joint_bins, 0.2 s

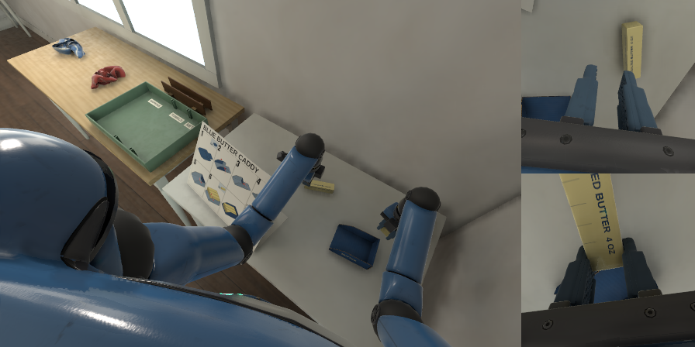R joints 3 19 83 0 -101 -147, 551 -238 82, 0 -1 -100, -58 -81 0, 32. L joints -16 20 97 0 -102 -79, 577 70 180, 25 -7 -97, 96 -8 25, 25. Torso joints 726. Base. Camera 96 30 861, 52 24 -82, 43 -90 0

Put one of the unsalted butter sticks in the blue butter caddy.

112 124 134 128 126 189 60 128 128 128 128 128 128 69 128 128 128 128
